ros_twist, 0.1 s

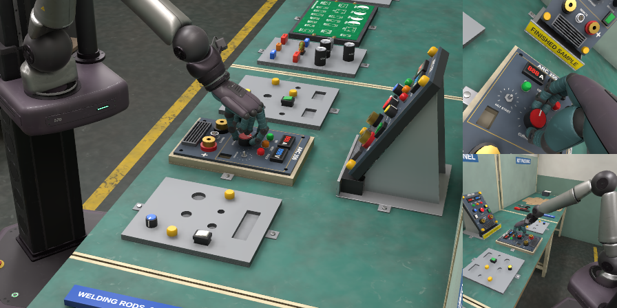R 552 242 46, 0 2 -100, 81 58 1, 26, tips 16 26 124, 24 67 125, 6 67 125, -10 43 56, -22 42 51. Base. Camera 1744 -600 870, -71 48 -51, 56 83 0

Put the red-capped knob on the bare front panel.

twist: {linear: {x: 0.000, y: 0.000, z: 0.000}, angular: {x: 0.00, y: 0.00, z: 0.00}}
gripper: {position: 0.028}
thumb: {thumb_x: 0.000, thumb_y: -0.032, thumb_z: 0.000}
index: {index_x: -0.001, index_y: 0.022, index_z: 0.000}
middle: {middle_x: 0.000, middle_y: 0.021, middle_z: -0.001}
ring: {ring_x: 0.000, ring_y: 0.000, ring_z: 0.000}
little: {little_x: 0.000, little_y: 0.000, little_z: 0.000}
cmd_vel: {linear: {x: 0.000, y: 0.000}, angular: {z: 0.00}}
